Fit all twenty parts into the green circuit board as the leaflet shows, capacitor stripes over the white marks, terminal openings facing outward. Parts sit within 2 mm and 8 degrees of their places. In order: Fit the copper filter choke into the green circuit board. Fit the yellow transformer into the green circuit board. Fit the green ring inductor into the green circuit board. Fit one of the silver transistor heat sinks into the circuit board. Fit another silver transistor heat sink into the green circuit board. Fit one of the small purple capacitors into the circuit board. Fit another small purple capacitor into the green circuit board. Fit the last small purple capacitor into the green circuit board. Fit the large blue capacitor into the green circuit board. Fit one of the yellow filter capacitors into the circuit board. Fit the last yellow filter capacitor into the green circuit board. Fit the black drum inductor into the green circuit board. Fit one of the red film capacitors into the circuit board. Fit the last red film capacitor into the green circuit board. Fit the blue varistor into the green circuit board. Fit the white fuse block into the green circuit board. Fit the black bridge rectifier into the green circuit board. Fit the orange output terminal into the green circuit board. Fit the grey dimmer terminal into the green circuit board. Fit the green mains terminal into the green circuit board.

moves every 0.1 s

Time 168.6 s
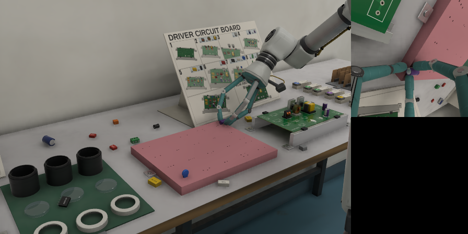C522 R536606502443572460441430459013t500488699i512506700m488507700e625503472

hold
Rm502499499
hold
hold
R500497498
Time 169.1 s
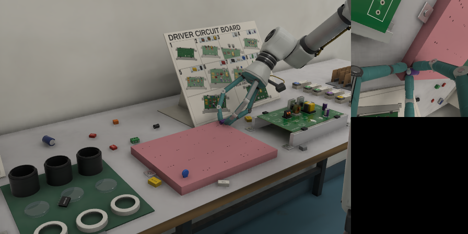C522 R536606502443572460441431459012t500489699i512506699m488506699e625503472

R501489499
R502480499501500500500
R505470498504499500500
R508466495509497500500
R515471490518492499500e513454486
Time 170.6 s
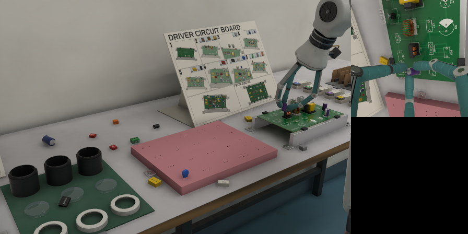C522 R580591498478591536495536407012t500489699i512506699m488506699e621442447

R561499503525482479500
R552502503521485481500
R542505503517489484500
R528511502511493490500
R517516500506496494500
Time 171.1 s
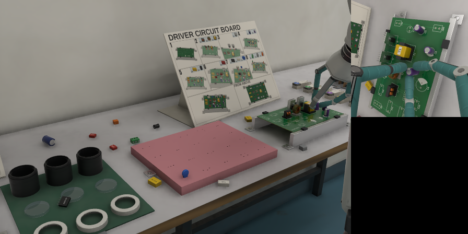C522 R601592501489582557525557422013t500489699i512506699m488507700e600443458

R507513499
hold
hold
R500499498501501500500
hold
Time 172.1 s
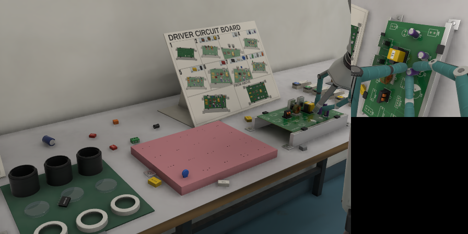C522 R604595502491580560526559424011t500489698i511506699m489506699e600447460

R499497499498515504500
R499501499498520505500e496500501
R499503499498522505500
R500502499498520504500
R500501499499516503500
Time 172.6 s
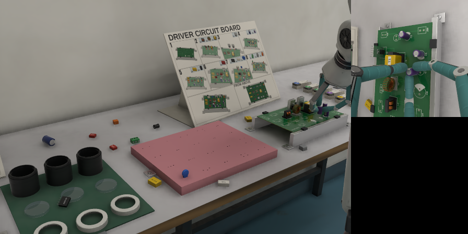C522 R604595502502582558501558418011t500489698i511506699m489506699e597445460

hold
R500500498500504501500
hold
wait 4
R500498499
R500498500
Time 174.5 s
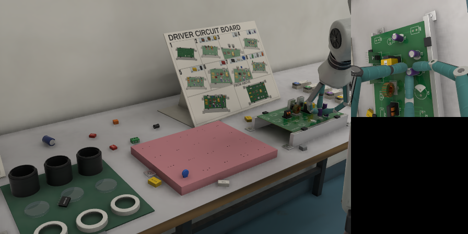C522 R604597502508583555492556417011t500489698i511506699m489506699e595445461

hold
R500500498
R500502498
R500503498i494499499m505498499
hold
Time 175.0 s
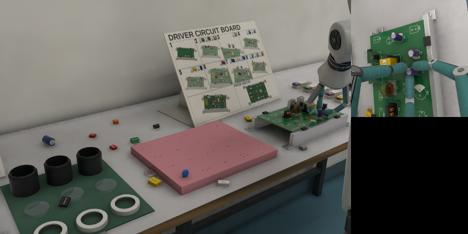C522 R604597502508583555492556417011t500489698i511505699m489507699e595446461

Rm504497499
R501500498
hold
Rt500503499
hold
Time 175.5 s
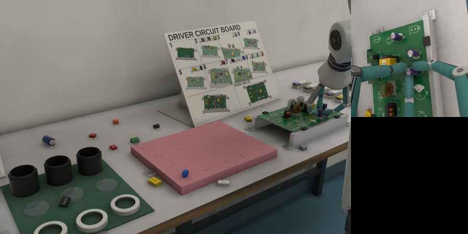C522 R604597501508583555492556417011t500489698i511505699m489506699e595446461

R500498499
R500496499
hold
Rt500502500i495500499
Rm505498498
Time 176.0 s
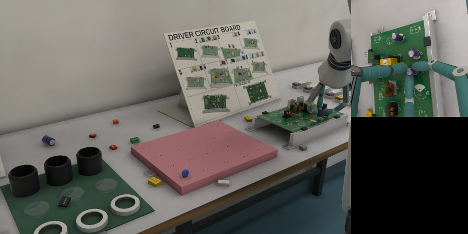C522 R604597502508583555492556417011t500489699i511506699m489506699e595446461

Ri495499498
hold
Rt500502499i495498498
Rt500503499m506498498
R500498498500501498500
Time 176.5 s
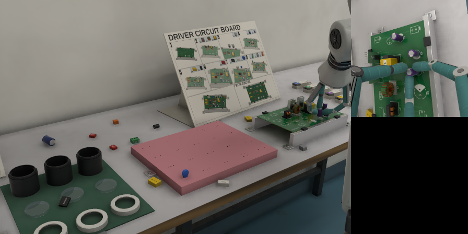C522 R604597502508583555492556417011t500490699i511506699m489506699e595446461

R499498498500502497500
R498498498500502496500
R498499499500502497500
hold
hold
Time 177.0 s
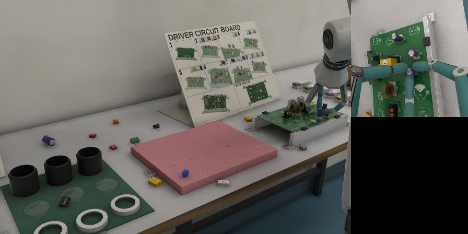C522 R604597501513583555492556417011t500490699i511506699m489506699e589446462

hold
R501500499500499502500
R502502499500498503500
hold
R501501498500499502500
hold
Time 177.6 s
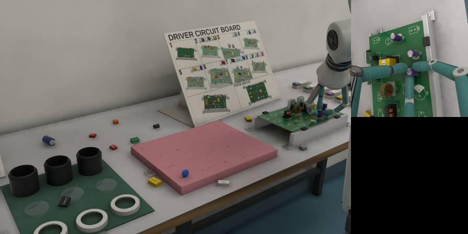C522 R604598501510583555492555417011t500490699i511506699m489506699e593446462

hold
hold
R501500499
Rt500502500i496499499m504498499
R501500499t500501500i499500500m502499500
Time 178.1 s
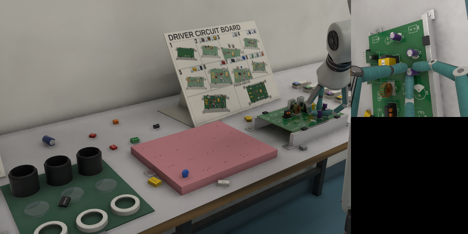C522 R604598501509583555492555417011t500490699i511506699m489507699e594447462

Rt500499500i501500500m499500500
R500499499i501501500m499501500
Rt500498500i502501500m498501500
Rt500497500i502501500m498502500
Rt500496500i503502500m497502500
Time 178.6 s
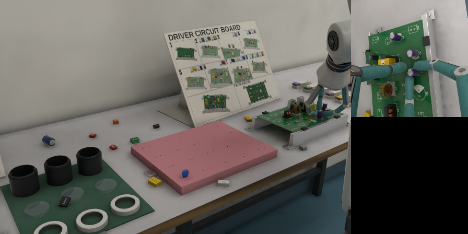C522 R604598502509583555492555417016t500487699i513507699m486508700e594447462

Rt500495500
hold
Ri501501500
Rt500499500
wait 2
R499492500498499499500t500494501i505503500m495503500
R496485501496496498500
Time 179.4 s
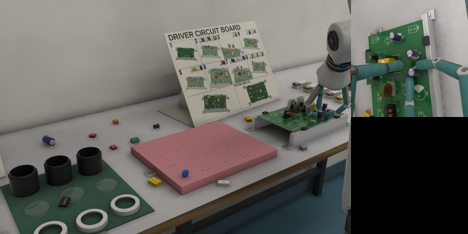C522 R604598502509584554492555417026t500481699i517510699m483510700e594446461

R488477505489490497500t500495500
R480473507481483495500i502501500
R476468510475478494500
R476466510473474494500
R476465509472473496500
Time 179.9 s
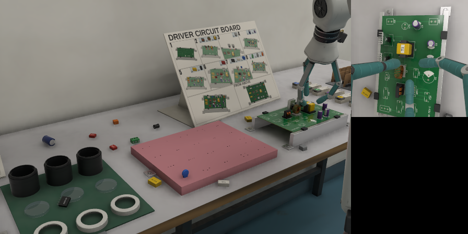C522 R595588504505595532518531406035t500476699i521512699m479512700e600434449

R477466507472473498500
R480471504476477500500
R484477501482482502500
R491485499489489502500
hold
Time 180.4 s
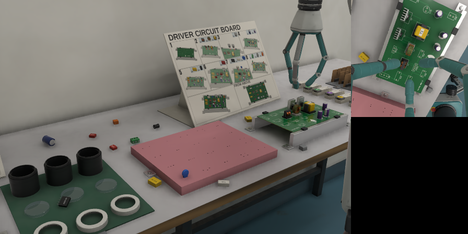C522 R587577505500600503546502411036t500476699i521512699m479512700e617439447

hold
hold
hold
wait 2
R500499498
Re510509504
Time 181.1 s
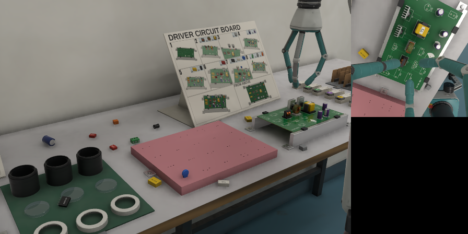C522 R587576504500600500549500413036t500476699i521512699m479512700e617439447

Re520516503
Re529522503
Re531525503
Re532527503
Re531529503
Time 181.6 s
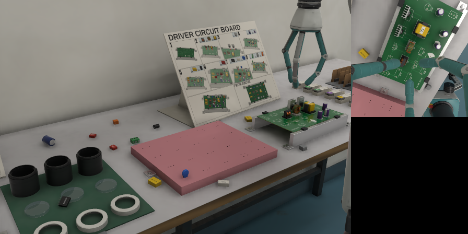C522 R587576504499600500549500413036t500476699i521512699m479512700e628446447

Re530531503
Re529532503
Re528534503
Re526535503
Re523536503
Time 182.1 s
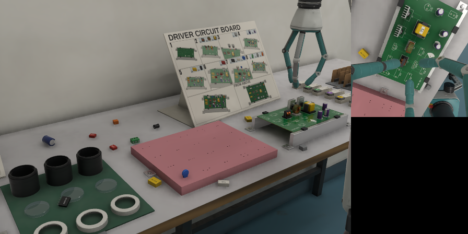C522 R587576504499600500548500413036t500476699i521512699m479512700e640458446

Re522537502
Re520539503
Re518538503
Re516536502
R500499499e514536502
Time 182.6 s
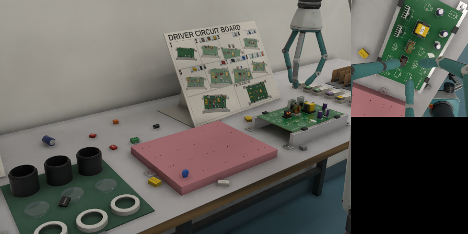C522 R587576504499600500548500413036t500476699i521512699m479512700e650473446

Re512537502
Re510537503
Re509536502
Re507535502
Re505534502
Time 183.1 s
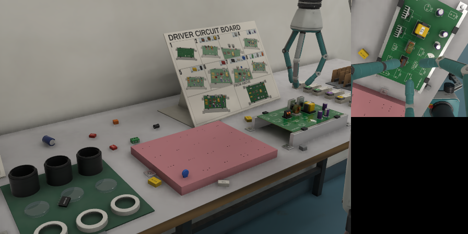C522 R587576504499600500548500413036t500476699i521512699m479512700e655488446

Re504534502
Re501530503
hold
hold
hold
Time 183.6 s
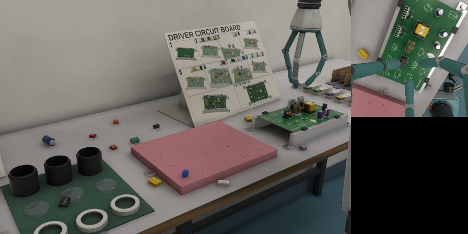C522 R587576504500600500549500413036t500476699i521512699m479512700e656499447

hold
R498494498
R495490497
R485491495500502500500
R473496492500503500500
R460500490500505499500e482507522
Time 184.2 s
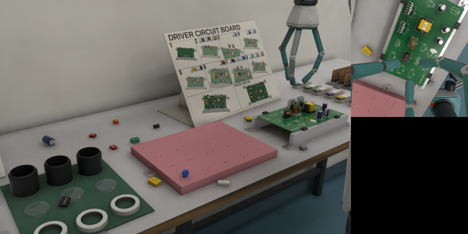C522 R583574503500600500547500412036t500476699i521512699m479512700e654499449

R450502488500506500500
R445502487500507500500
R445502486500507500500
R444502486500507500500
R445502486500506500500
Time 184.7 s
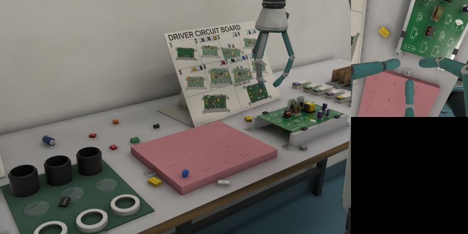C522 R560576498500600500538500408036t500476699i521512699m479512700e641501461

R444502486500506500500
R445502486500507500500
R445502486501507500500
R445502486501507501500
R445502486500507501500
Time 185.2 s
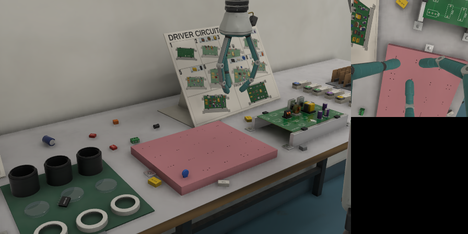C522 R536577493501600500529500404036t500476699i521512699m479512700e622504473

R445502486500507501500
R445502486500506500500
R445502486500506500500
R445502486500507500500
R445502486501507501500
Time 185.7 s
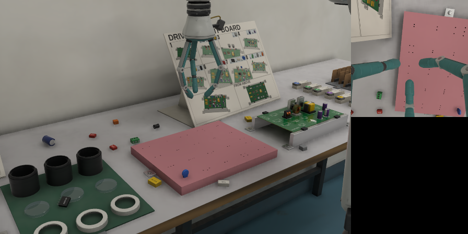C522 R512579487501600500519500402036t500476699i521512699m479512700e600508480

R445502486501507501500e447503507
R445502486501506501500
R445502486500507500500
R445502486500507500500
R445502485500507500500
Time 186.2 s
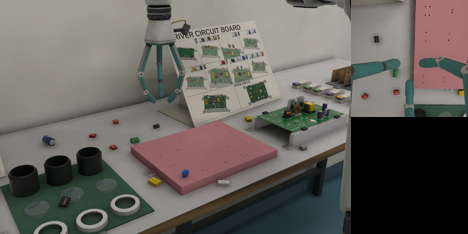C522 R487580482501600500508500400036t500476699i521512699m479512700e576510482

R445502485501506501500
R445502486501507501500
R445502486501507501500
R445502486500507501500
R445502486500506501500
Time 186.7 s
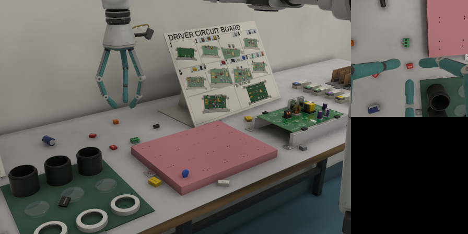C522 R463582476501600500498500400036t500476699i521512699m479512700e552511477

R445502486501506501500
R445502486501507501500
R445502486501507500500
R447502486501507500500
R456501488501505501500
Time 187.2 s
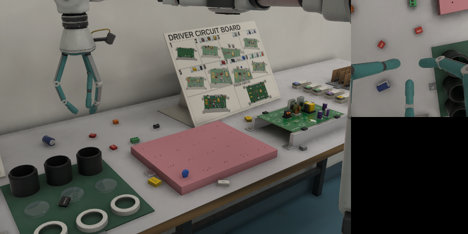C522 R439584471501600500488500401036t500476699i521512699m479512700e527511466

R468500491501504501500
R483499495
R493499497
hold
hold
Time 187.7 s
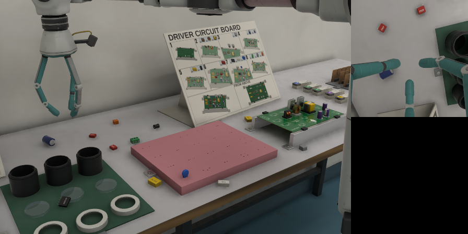C522 R430584469501600500485500401036t500476699i521512699m479512700e519511459

hold
hold
hold
R500498498e498503499
Re498505501
R500497499e499507502
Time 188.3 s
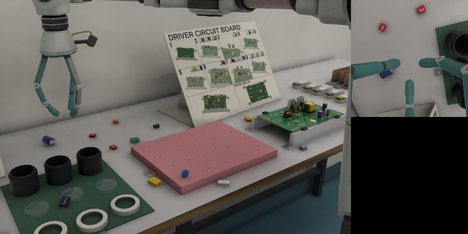C522 R430584468500600500485500401036t500476699i521512699m479512700e519512460

R501497499e499509504
Re499510504
Re499513505
Re499514505
Re498515506
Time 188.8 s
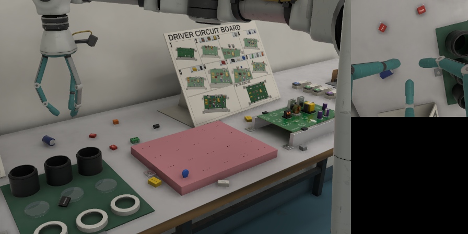C522 R430584469500600501485501401036t500476699i521512699m479512700e519516462

Re498516507
Re497516507
Re497517507
Re497517507
Re497517507
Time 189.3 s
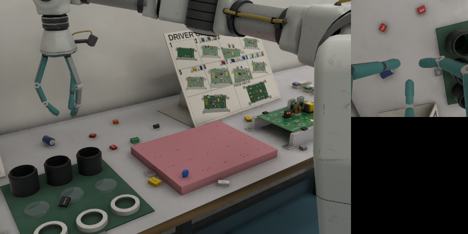C522 R430584469500600501485501401036t500476699i521512699m479512700e519523466

Re496516507
Re496515507
Re496514506
R501499499e496513505
Re497512504
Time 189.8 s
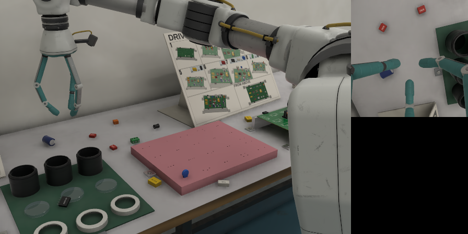C522 R430584469500600501485501401036t500476699i521512699m479512700e518529469

R501500498
Re497508502
R500500498
hold
hold
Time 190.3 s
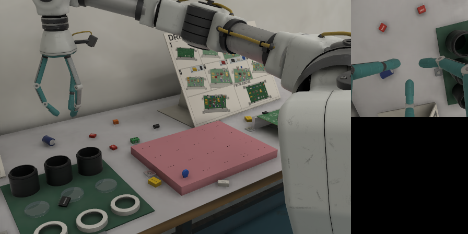C522 R430584469500600501485501401036t500476699i521512699m479512700e517531470

hold
R501499498
hold
hold
R500496499
R498495500
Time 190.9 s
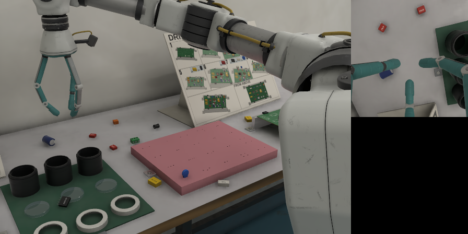C522 R430584469500600500485501401036t500476699i521512699m479512700e517531470

R493503503
R487515505
R481528509
R477535511
R475538511500500501500
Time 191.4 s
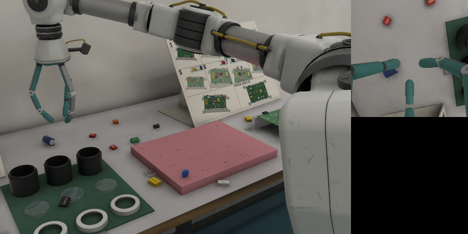C522 R424591472501600500485500401036t500476699i521512699m479512700e512534467

R475538511
R479532510
R485523507
R492513503
hold
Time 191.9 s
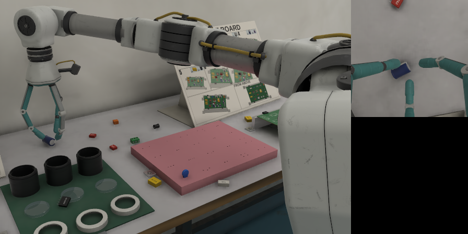C522 R415604476500600500485500401036t500476699i521512699m479512700e504538460

hold
hold
hold
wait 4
R501504498
R501509498500501500500
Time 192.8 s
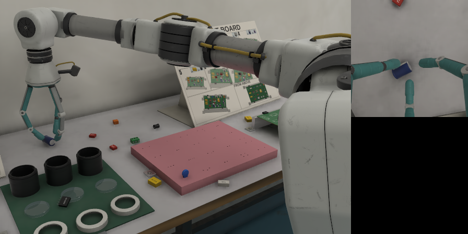C522 R415605476500600500485500401036t500476699i521512699m479512700e504539460

R501512498
R501511499t500502500i498499500m503498500
R501507499t500504500i496498500m505497500
hold
Rt500504500i496498500m504497500
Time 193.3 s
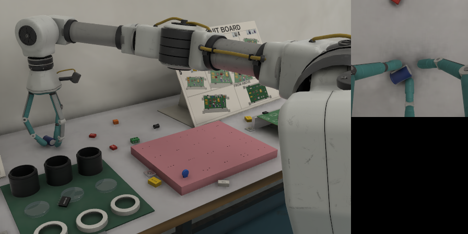C522 R415610476500600500484500401028t500479699i518511699m483510700e504541460

Rt500504500i496498500m503498500
Rt500501500i498499500m503498499
hold
hold
R501492498t500503499i499499499m503498499
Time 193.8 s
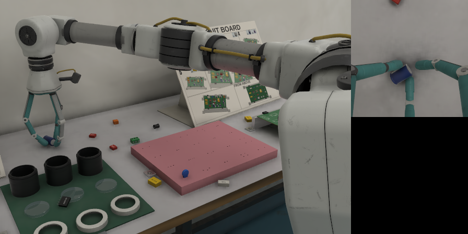C522 R415610476500600500484500401023t500480699i515509699m486509699e504541460

R502485498
R504481499500499500500
R509482500500498499500m502496499
R522488502501494498500
R535492504502490496500
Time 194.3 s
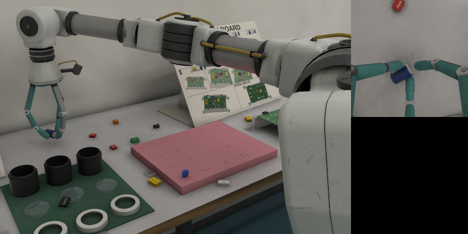C522 R418604477501600500486500401022t500481699i514508698m486509699e506538462

R552494508503486495500
R564495510503483493500
R570495512503480492500
R572495512503480491500
R572495512502480491500
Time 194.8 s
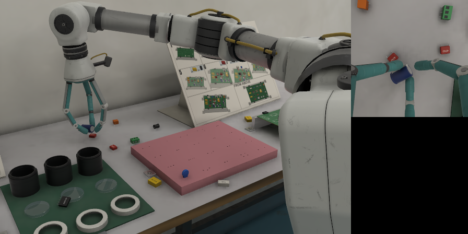C522 R444602482509599507512506401022t500481699i514508698m486509699e527538477

R572495512502480491500
R571495512501480490500
R571495512501480490500e550493515
R571495512501480489500e551489512
R571495511500480489500e553491510
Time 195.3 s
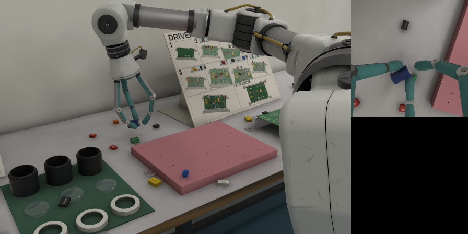C522 R476600489519597514542505409022t500481699i514508698m486509699e551536485

R571495511499481489500
R571496512499481489500
R570495512499481489500
R571495512499481489500
R570495512499482488500
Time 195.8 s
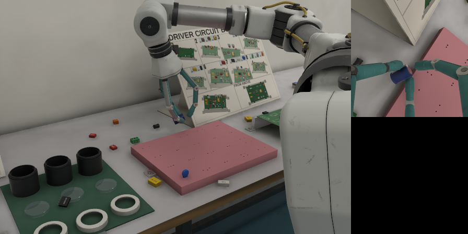C522 R508599495529594520567495426022t500481699i514508698m486509699e575535488

R569496512498482488500e554502494
R562496510498484489500e549497492
R555496509498486490500e543494491
R548496508498487491500
R540497506498490492500
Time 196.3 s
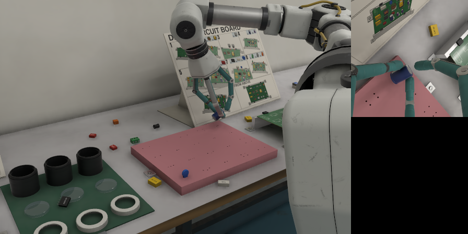C522 R535597501537589526581482444022t500481699i514508698m486509699e597534484

R532498504499492494500
R526498503499493495500
R520502502499495496500
R514506501499497497500
R508507500
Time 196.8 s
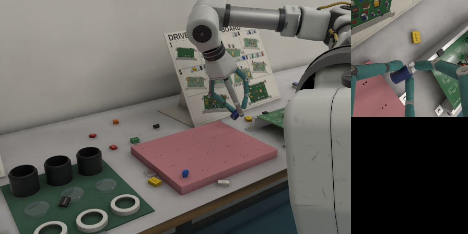C522 R546598503541587528585475453022t500481699i514508698m486509699e605535481

R503503499500499499500
hold
Re502497499
hold
hold
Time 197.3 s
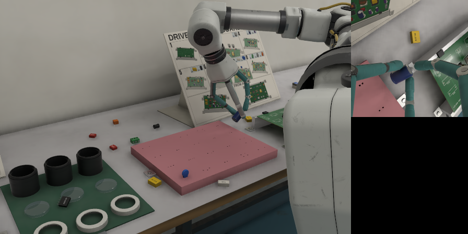C522 R547599503542586528585474454022t500481699i514508698m486509699e606535481

hold
hold
R500499499
Re501497500
R500500499e501493500
Re501488499
